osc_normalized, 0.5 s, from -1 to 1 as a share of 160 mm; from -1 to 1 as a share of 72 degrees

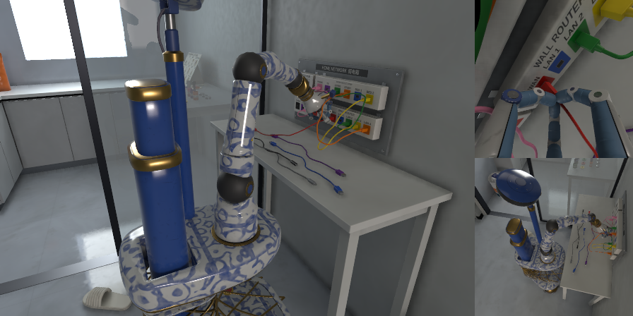R 573 209 114, 72 -5 -70, -70 -11 -71, 1, tips 0 -5 129, 9 6 132, -8 6 132. Base. Camera -255 -726 443, 37 84 -39, 91 -41 -1

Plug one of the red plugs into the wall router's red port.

[0.043, -0.005, -0.010, 0.000, 0.000, 0.000, 1.00, 0.000, 0.000, 0.000, 0.000, 0.000, 0.000, 0.000, 0.000, 0.000, 0.000, 0.000, 0.000]
